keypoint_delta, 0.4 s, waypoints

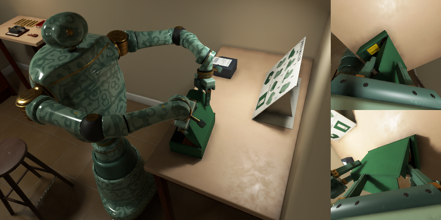R 14 786 739, 20 84 50, -42 54 -73, 110. L 84 801 868, -7 97 -23, 38 -19 -90, 57. Base. Camera 983, -8 69 71, 99 12 0

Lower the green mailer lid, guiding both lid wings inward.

R492507505494502498505498501 L494504502498501505502500496 B500499500
